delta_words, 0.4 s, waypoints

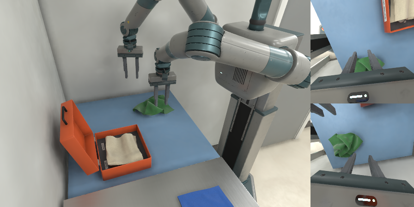R -122 530 1037, 0 100 0, -100 0 2, 48. L 41 607 886, -1 100 0, -97 -1 -23, 42. Base. Camera 749, 1 57 82, 100 -2 0

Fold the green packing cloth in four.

R right 0 tipaway 0 L right 53 down 57 away 122 ccw 25 open 3 B500500500
